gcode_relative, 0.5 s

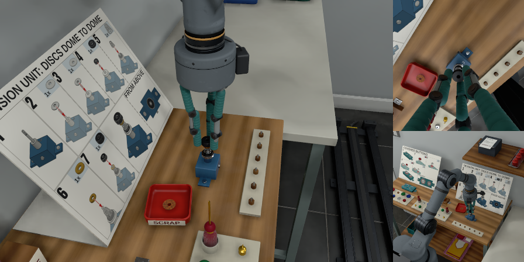R 610 -48 91, 0 0 -100, -12 -99 0, 23. Camera 494 448 529, 21 -74 -63, -97 -23 -4

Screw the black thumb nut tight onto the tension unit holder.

G91 G1 X0.0 Y0.0 Z0.0 A0.0 B0.0 C35.2 S38.7
